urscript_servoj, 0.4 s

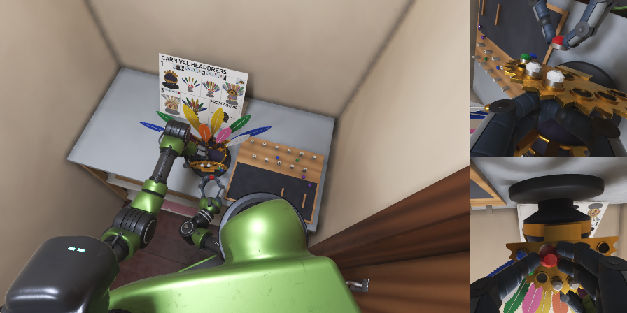R joints -39 -15 83 -82 -99 18, 447 -223 902, 91 -39 -12, 39 92 -3, 18, tips 0 -18 145, 12 17 146, -12 17 147. L joints -39 39 54 -4 -96 -70, 531 -226 954, -20 -54 -82, 25 78 -57, 0, tips 0 0 138, 12 2 143, -12 2 143. Torso joints 723. Base. Camera 33 -152 2022, 39 -17 -91, -39 -92 0
servoj([-0.6731, -0.2620, 1.4414, -1.4242, -1.7302, 0.3080]) # right
rq_move(218) # right
set_thumb([0.000, -0.018, 0.145]) # right
set_index([0.012, 0.017, 0.146]) # right
set_middle([-0.012, 0.017, 0.147]) # right
servoj([-0.6747, 0.6778, 0.9484, -0.0748, -1.6727, -1.2227]) # left
rq_move(255) # left
set_thumb([0.000, 0.000, 0.138]) # left
set_index([0.012, 0.002, 0.143]) # left
set_middle([-0.012, 0.002, 0.143]) # left
set_torso([0.723])
set_base([0.000, 0.000, 0.0000])

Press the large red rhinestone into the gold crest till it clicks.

servoj([-0.6346, -0.1734, 1.2906, -1.5480, -1.7174, 0.4840]) # right
rq_move(248) # right
set_thumb([0.000, -0.011, 0.143]) # right
set_index([0.012, 0.012, 0.145]) # right
set_middle([-0.012, 0.009, 0.145]) # right
set_thumb([0.000, 0.010, 0.143]) # left
set_index([0.012, -0.005, 0.147]) # left
set_middle([-0.012, -0.005, 0.147]) # left
